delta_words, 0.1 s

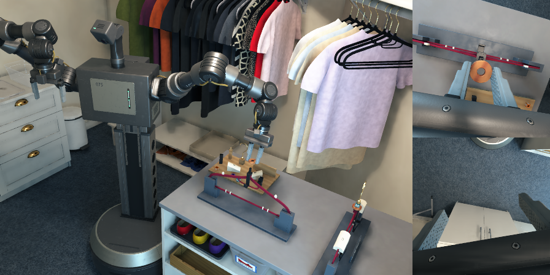R -630 650 1394, 0 100 0, 99 0 -17, 110. L 233 828 1250, -16 96 -23, -82 0 57, 32. Base. Camera 1111, 2 51 86, 100 -4 0

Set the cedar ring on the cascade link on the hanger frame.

R right 0 L left 1 down 2 near 1 tipaway 0 close 32 B500500500
